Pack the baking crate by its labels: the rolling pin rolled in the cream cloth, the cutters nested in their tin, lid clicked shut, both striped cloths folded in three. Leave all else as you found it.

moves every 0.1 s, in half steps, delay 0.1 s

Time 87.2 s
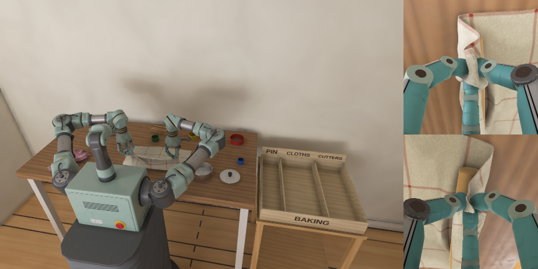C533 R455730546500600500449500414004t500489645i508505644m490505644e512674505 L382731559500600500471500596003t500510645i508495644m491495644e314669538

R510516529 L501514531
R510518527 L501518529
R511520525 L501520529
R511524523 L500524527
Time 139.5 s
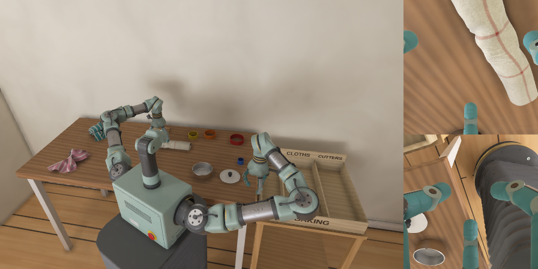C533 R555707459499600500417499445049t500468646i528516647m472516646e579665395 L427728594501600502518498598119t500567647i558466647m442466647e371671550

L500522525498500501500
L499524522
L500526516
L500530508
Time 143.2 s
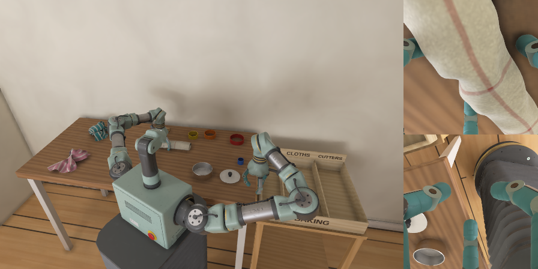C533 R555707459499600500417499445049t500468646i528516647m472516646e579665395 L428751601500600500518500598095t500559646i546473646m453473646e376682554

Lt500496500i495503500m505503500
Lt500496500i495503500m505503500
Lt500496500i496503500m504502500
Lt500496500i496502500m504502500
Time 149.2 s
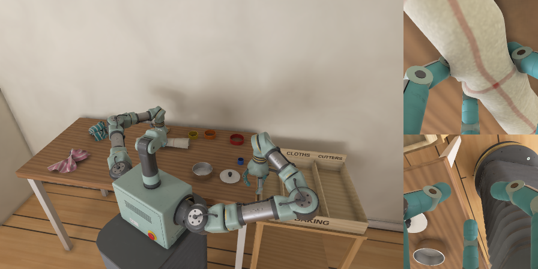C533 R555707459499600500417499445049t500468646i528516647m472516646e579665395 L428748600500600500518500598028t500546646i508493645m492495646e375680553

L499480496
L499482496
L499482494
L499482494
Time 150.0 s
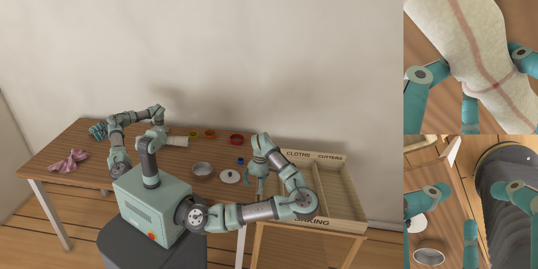C533 R555707459499600500417499445049t500468646i528516647m472516646e579665395 L428743599500600500518500598028t500546646i508493645m492495646e374678553

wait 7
L501486494
L502478490
L505466487
L506458483
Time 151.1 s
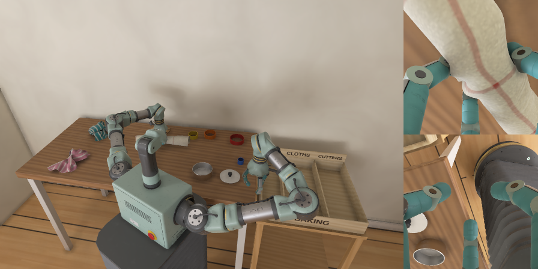C533 R555707459499600500417499445049t500468646i528516647m472516646e579665395 L428742599500600500518500598028t500545646i508493645m492495646e374678553

L508454481
L508452481
L509454479
L509454479
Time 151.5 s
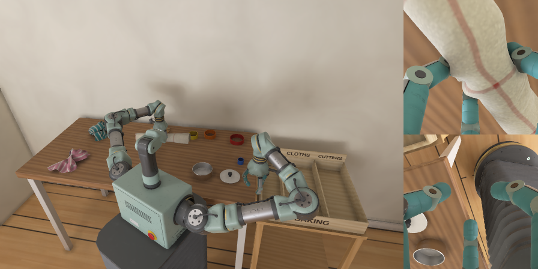C533 R555707459499600500417499445049t500468646i528516647m472516646e579665395 L430735596500600500518500598028t500545646i508493645m492495646e374675552

L509454479
L508456481
L506462485
L505472487
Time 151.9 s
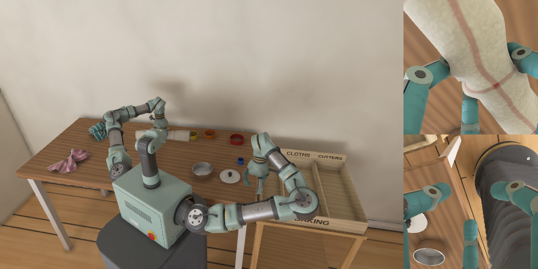C533 R555707459499600500417499445049t500468646i528516647m472516646e579665395 L431728593500600500518500598028t500545646i508493645m492495646e374672551

L502482492
hold
hold
hold
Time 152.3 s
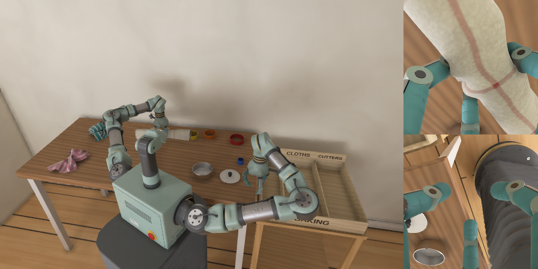C533 R555707459499600500417499445049t500468646i528516647m472516646e579665395 L432726592500600500518500598028t500545646i508493645m492495646e374670551

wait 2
B500500499
B500500498
B500500497
B500500495
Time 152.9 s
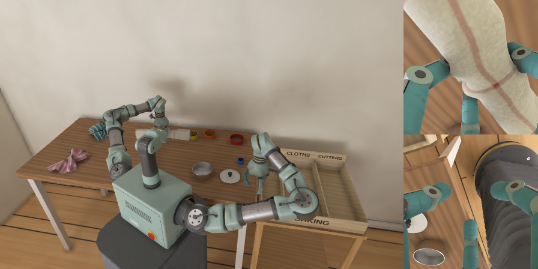C533 R555707459499600500416499445049t500468646i528516647m472516646e579665395 L432726592500600500518500598028t500545646i508493645m492495646e374670551

B501500494
B501500492
L500494498 B501500491
B500500490
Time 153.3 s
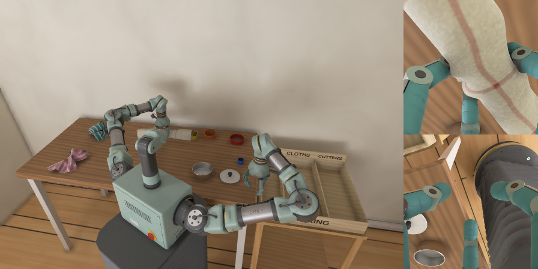C533 R556707457499600500416499446049t500468646i528516647m472516646e578665393 L434726592500600500520500598028t500545646i508493645m492495646e377670552

B500500489
B501500488
B501500486
B501500485
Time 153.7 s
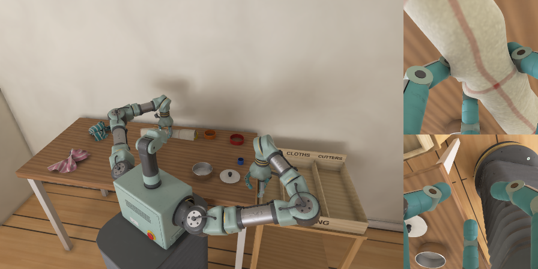C533 R556707454499600500414499448049t500468646i528516647m472516646e577665389 L439726593500600500522500597028t500545646i508493645m492495646e381670554

B501500484
B501500484
B501500483
B501500482
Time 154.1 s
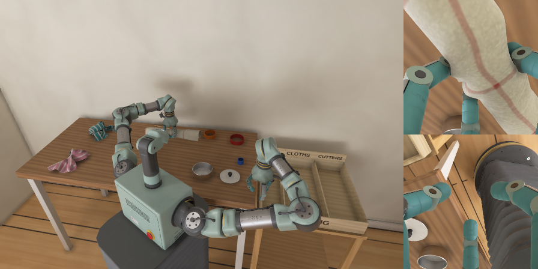C533 R558707450499600500412499453049t500468646i528516647m472516646e576665384 L447726593500600500527500596028t500545646i508493645m492495646e386670557

B501501482
B501501481
B501500481
B501500480
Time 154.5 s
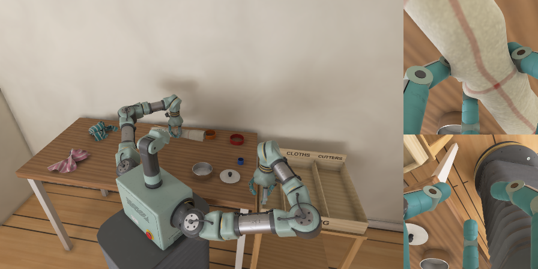C533 R559707444499600500410499457049t500468646i528516647m472516646e573665377 L455726593500600500532500595028t500545646i508493645m492495646e393670560

B501500481
B501500480
B501500481
B501500481
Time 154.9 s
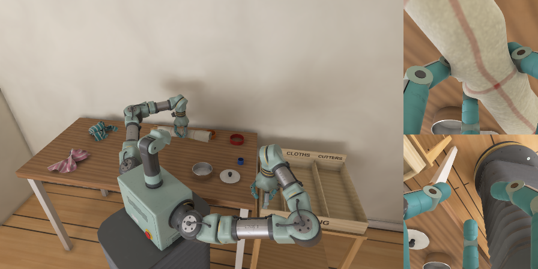C533 R560707438499600500408499462049t500468646i528516647m472516646e571665371 L465726593500600500537500593028t500545646i508493645m492495646e400670563

B501500481
B501500481
B501501481
B502500482
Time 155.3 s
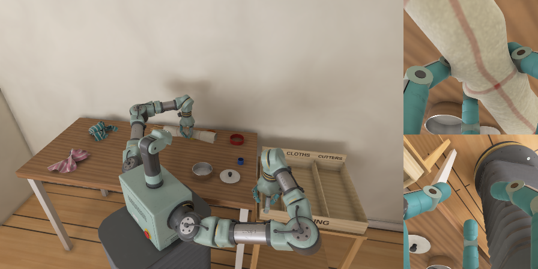C533 R560707432499600500406499467049t500468646i528516647m472516646e568665364 L473726592500600500542500591028t500545646i508493645m492495646e408670565

B501500483
B501500484
B501500485
B501500486
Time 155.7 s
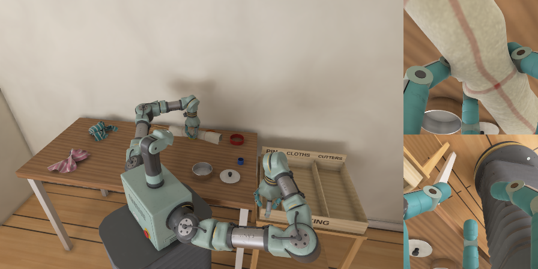C533 R561707427499600500404499472049t500468646i528516647m472516646e565665359 L482726590500600500546500589027t500545646i508493645m492495646e415670567

B501500487
Lm528516478 B501501487
B501500488
B500500490
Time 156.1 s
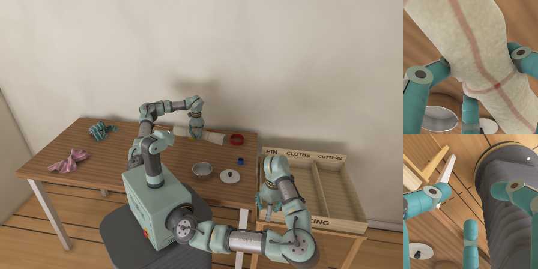C533 R561707423499600500403499475049t500468646i528516647m472516646e562665355 L488726589500600500549500587027t500545646i508493645m492495646e420670569

B500500492
B500500493
Li473517479 B501500493
L499496498 B501500495
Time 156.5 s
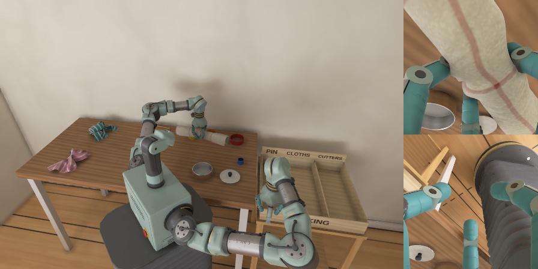C533 R561707420499600500403499477049t500468646i528516647m472516646e560665352 L491726588500600500551500586027t500545646i508493645m492495646e424670569

B500500497
B500500498
B500500497
B500500493
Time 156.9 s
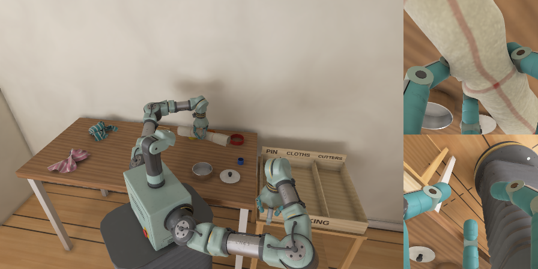C533 R561707419499600500402499479049t500468646i528516647m472516646e560665351 L494726588500600500552500585027t500545646i508493646m492495646e425670570

B500500490
hold
B501500496
B501500498
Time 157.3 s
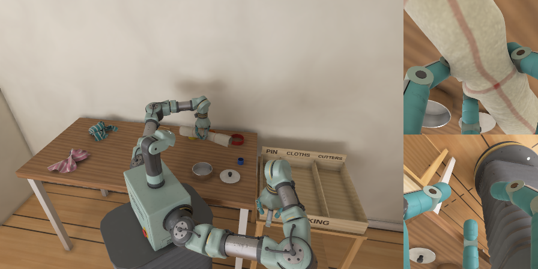C533 R560707416499600500402499481049t500468646i528516647m472516646e558665348 L497726586500600500554500584027t500545646i508493646m492495646e428670570

B501501496
B501501494
B501501491
B501501489
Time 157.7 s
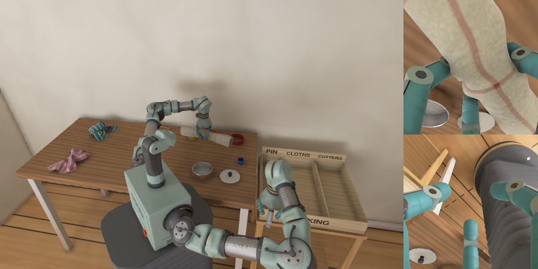C533 R561707416499600500402499482049t500468646i528516647m472516646e557665348 L499726586500600500555500584027t500545646i508493646m492495646e430670571

B501502488
B502502486
B502502485
B502502484
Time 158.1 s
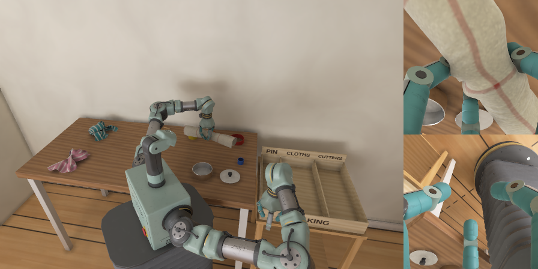C533 R560707413499600500401499485049t500468646i528516647m472516646e555665345 L504726585500600500558500582027t500545646i508493646m492495646e434670572

B502502483
B503503482
B503503481
B503503481
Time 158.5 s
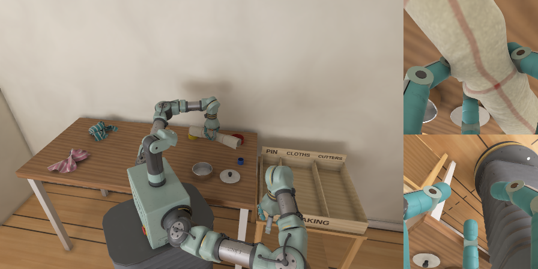C533 R559707409499600500401499490049t500468646i528516647m472516646e551665341 L511726584500600500561500579027t500545646i508493646m492495646e442670573

B503502481
B503502481
B502502481
Lt500475494 B502502482
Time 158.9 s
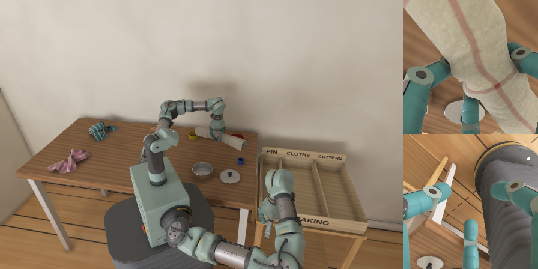C533 R559707404499600500400499495049t500468646i528516647m472516646e547665337 L520726581500600500565500576027t500545646i508493646m492495646e450670575

B502502483
B502502484
B502502485
B502502487
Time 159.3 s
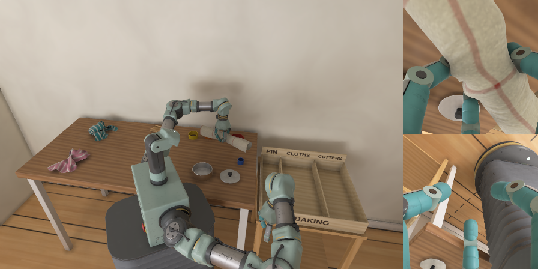C533 R557707400499600500400499500049t500468646i528516647m472516646e542665333 L527726579500600500569500572027t500545646i508493646m492495646e457670576

B502502489
B501502490
B501501492
Li473518478 B501501494
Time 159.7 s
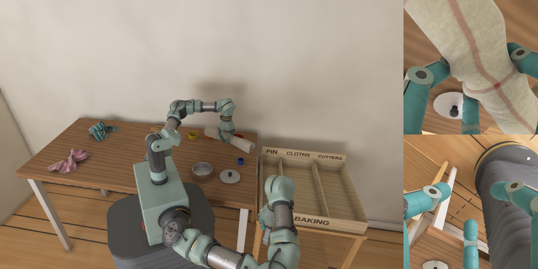C533 R557707397499600500400499503049t500468646i528516647m472516646e539665331 L532726577500600500571500570027t500545646i508493646m492495646e462670576

B501500496
hold
B500500498
B500501497
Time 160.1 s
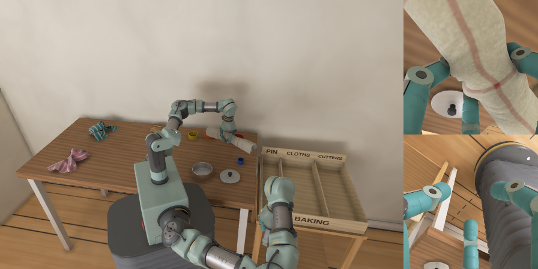C533 R556707396499600500400499504049t500468646i528516647m472516646e538665330 L535726576500600500572500569027t500545646i508493646m492495646e464670576

B501501494
B501501491
B502501488
B502502485
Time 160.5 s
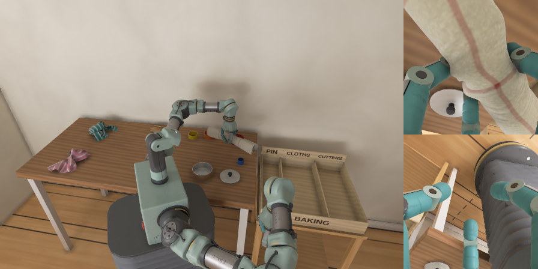C533 R556707395500600500400500506049t500468646i528516647m472516646e537665329 L536726575500600500573500568027t500545646i508493646m492495646e466670576

B502502483
B502503482
B502502482
B503502482
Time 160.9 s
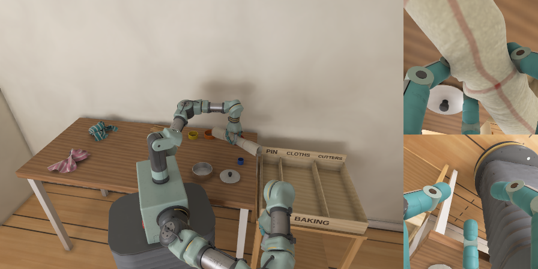C533 R555707391499600500400499509049t500468646i528516647m472516646e532665326 L542726572500600500576500565027t500545646i508493646m492495646e473670576

B503502483
B503503484
B502502485
B501502486
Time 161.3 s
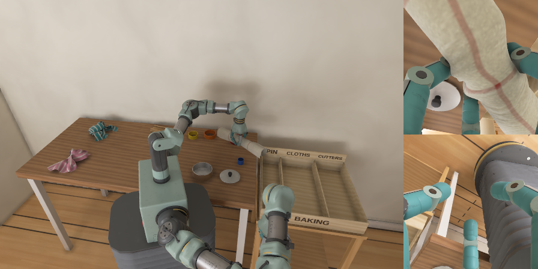C533 R553707387499600500401499515049t500468646i528516647m472516646e528665324 L550726568500600500579500561027t500545646i508493646m492495646e480670576

B501501489
Lm528516478 B501501492
B501500496
hold
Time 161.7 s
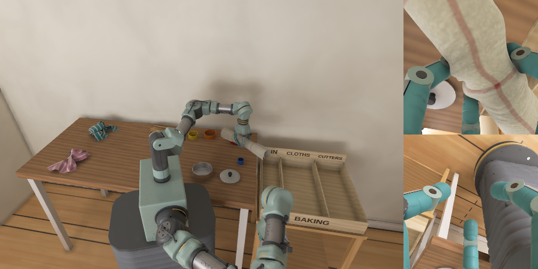C533 R551707384500600500402500518049t500468646i528516647m472516646e524665322 L555726566500600500581500558027t500545646i508493646m492495646e485670576

hold
hold
hold
hold
hold
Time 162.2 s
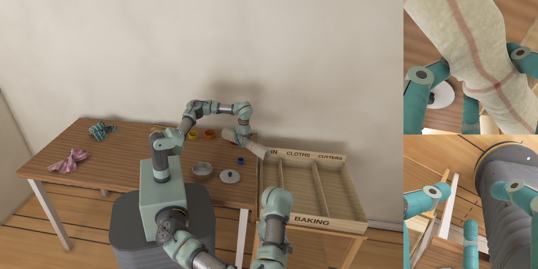C533 R552707384499600500402499518049t500468646i528516647m472516646e524665322 L555726566500600500581500558027t500545646i508493646m492496646e485670576

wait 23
L506496493500506500500
L513496487500512500500
L526498477500520500500
L533500473500524498500
L538500470500526498500
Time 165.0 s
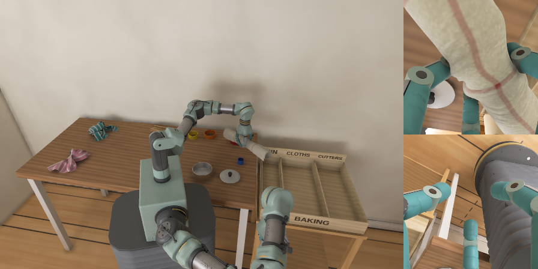C533 R552707384499600500402499518049t500468646i528516647m472516646e524665322 L557726564500600500584501554027t500545646i508493646m492496646e488670574

L538500468500526498500
L538498468500528500500
L536500469500528500500
L538500470500528498500
